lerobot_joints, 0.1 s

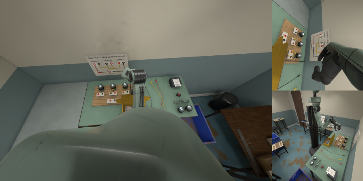R joints -18 10 139 17 -105 -57, 508 190 416, 49 -14 -86, 25 97 -2, 12, tips 22 34 129, 23 78 130, 8 52 89, -13 48 80. Torso joints 831. Base. Camera 94 20 994, 48 15 -86, 31 -95 0
{"j1.pos": -18.4, "j2.pos": 10.4, "j3.pos": 139.0, "j4.pos": 16.5, "j5.pos": -105.4, "j6.pos": -57.4, "grip.pos": 10, "thumb_x.pos": 21.8, "thumb_y.pos": 34.2, "thumb_z.pos": 128.6, "index_x.pos": 23.3, "index_y.pos": 77.9, "index_z.pos": 130.4, "middle_x.pos": 8.2, "middle_y.pos": 52.5, "middle_z.pos": 89.2, "ring_x.pos": -13.5, "ring_y.pos": 48.4, "ring_z.pos": 79.7, "t1.pos": 830.7, "forward.pos": 0.0, "left.pos": 0.0, "turn_left.pos": 0.0}

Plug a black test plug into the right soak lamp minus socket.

{"j1.pos": -8.1, "j2.pos": 7.5, "j3.pos": 139.0, "j4.pos": 29.0, "j5.pos": -106.5, "j6.pos": -64.5, "grip.pos": 11, "thumb_x.pos": 21.8, "thumb_y.pos": 34.1, "thumb_z.pos": 128.7, "index_x.pos": 22.9, "index_y.pos": 77.8, "index_z.pos": 130.3, "middle_x.pos": 8.2, "middle_y.pos": 52.5, "middle_z.pos": 89.4, "ring_x.pos": -13.5, "ring_y.pos": 48.4, "ring_z.pos": 79.8, "t1.pos": 830.7, "forward.pos": 0.0, "left.pos": 0.0, "turn_left.pos": 0.0}
